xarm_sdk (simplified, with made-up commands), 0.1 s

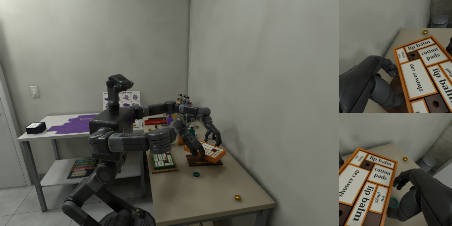R 525 -14 128, 18 25 -95, 72 -69 -4, 50, tips 13 14 124, 24 80 125, 6 79 125, -10 40 66, -22 39 60. L 616 115 129, -18 -25 -95, -88 47 4, 50, tips 15 -14 124, 23 -79 126, 6 -79 125, -10 -40 66, -21 -39 60. Base. Camera 476 -1008 719, -11 94 -32, 99 12 0
right.set_servo_cartesian([524.5, -13.7, 127.7, -177.3, -17.7, 45.5])
right.set_gripper_position(443)
right.move_thumb(13.3, 14.4, 124.3)
right.move_index(23.6, 79.7, 124.9)
right.move_middle(6.1, 79.3, 125.4)
right.move_ring(-10.1, 39.9, 66.2)
right.move_little(-21.6, 38.9, 59.7)
left.set_servo_cartesian([616.4, 114.8, 129.1, 177.3, -17.8, -117.3])
left.set_gripper_position(442)
left.move_thumb(14.6, -14.2, 124.2)
left.move_index(23.5, -79.2, 125.9)
left.move_middle(6.2, -79.0, 125.3)
left.move_ring(-9.5, -40.0, 66.0)
left.move_little(-21.1, -38.9, 59.6)
base.move(0.0, 0.0, 0.0)

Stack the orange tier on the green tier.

right.set_servo_cartesian([519.4, -1.9, 130.9, -177.5, -18.5, 44.0])
right.set_gripper_position(437)
right.move_thumb(26.3, 14.3, 124.4)
right.move_index(25.6, 77.7, 125.9)
right.move_middle(6.1, 78.8, 125.5)
right.move_ring(-10.1, 40.0, 66.6)
right.move_little(-21.4, 38.9, 59.7)
left.set_servo_cartesian([606.3, 110.7, 129.8, 176.9, -18.8, -119.7])
left.set_gripper_position(458)
left.move_thumb(23.9, -11.6, 123.9)
left.move_index(26.5, -78.6, 126.2)
left.move_middle(6.2, -78.9, 125.3)
left.move_ring(-9.6, -40.0, 65.3)
left.move_little(-20.9, -38.9, 59.6)
